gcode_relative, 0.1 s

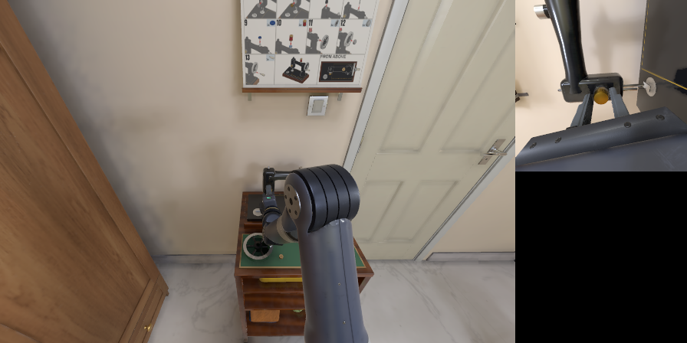R 630 102 165, 100 2 1, 1 -22 -98, 33. Base. Head 0 32. Camera 31 154 644, 85 0 -53, 0 -100 0

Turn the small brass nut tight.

G91 G1 X0.4 Y-0.4 Z0.6 A-11.0 B-0.3 C-0.5 S33.1
